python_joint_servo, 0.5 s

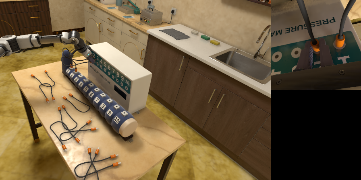R joints -55 86 80 92 -67 -75 -38, 897 95 1005, 53 2 -85, -1 100 1, 14. Torso joints 670. Base. Camera 282 -960 1687, 58 56 -59, 75 -64 13
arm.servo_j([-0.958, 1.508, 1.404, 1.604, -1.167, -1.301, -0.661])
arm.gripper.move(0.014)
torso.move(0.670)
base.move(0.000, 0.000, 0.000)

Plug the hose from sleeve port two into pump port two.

arm.servo_j([-0.959, 1.499, 1.399, 1.602, -1.142, -1.279, -0.658])
arm.gripper.move(0.000)
base.move(0.001, 0.000, -0.001)
